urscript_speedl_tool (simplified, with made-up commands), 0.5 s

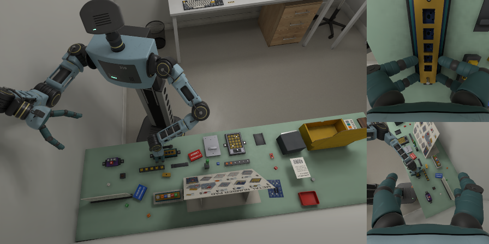R -475 655 310, 63 76 -16, -29 4 -96, 112, tips 19 -66 131, 19 66 131, -19 66 131, -19 -66 131. L -222 1224 393, 0 100 0, 11 0 -99, 31, tips 19 24 109, 19 -23 109, -19 -23 109, -19 23 109. Base. Camera 2055, -6 89 45, 100 6 0

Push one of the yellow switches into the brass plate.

right: speedl(in_tool([0.000, 0.000, 0.000, 0.00, 0.00, 0.00]), a=5)
right: rq_move(0)
right: set_thumb([0.000, 0.000, 0.000])
right: set_index([0.000, 0.000, 0.000])
right: set_middle([0.000, 0.000, 0.000])
right: set_ring([0.000, 0.000, 0.000])
left: speedl(in_tool([0.001, -0.001, -0.003, 0.00, 0.00, 0.00]), a=5)
left: rq_move(174)
left: set_thumb([0.000, 0.000, 0.000])
left: set_index([0.000, 0.000, 0.000])
left: set_middle([0.000, 0.000, 0.000])
left: set_ring([0.000, 0.002, 0.001])
set_base([0.000, 0.000, 0.000])
